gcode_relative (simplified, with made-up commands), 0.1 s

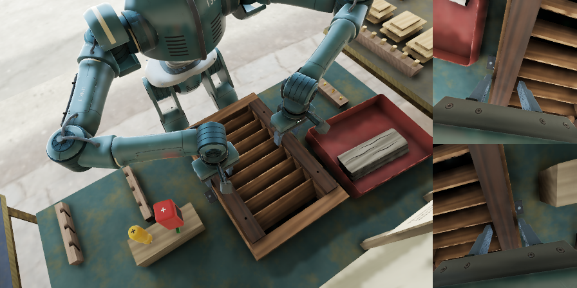R 454 -140 80, 0 -1 -100, 0 -100 1, 56. L 452 101 82, 0 1 -100, 0 -100 -1, 56. Base. Camera 708 -236 743, -46 19 -87, 51 86 -8

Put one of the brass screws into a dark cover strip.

T1 G91 G1 X0.0 Y-0.1 Z10.9
T2 G91 G1 X-0.1 Y0.0 Z11.0 A0.0 B0.0 C0.0 S20.4
